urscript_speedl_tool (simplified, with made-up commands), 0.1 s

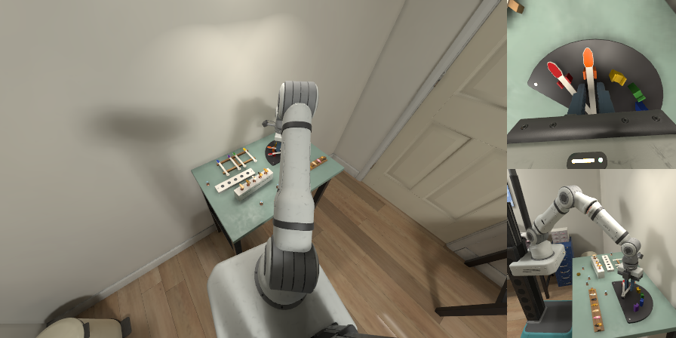R 141 674 741, 0 100 0, 24 0 97, 18. Camera 706, 0 76 65, 100 0 0

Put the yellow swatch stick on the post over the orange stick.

speedl(in_tool([0.000, 0.001, -0.062, 0.00, 0.00, 0.00]), a=5)
rq_move(214)
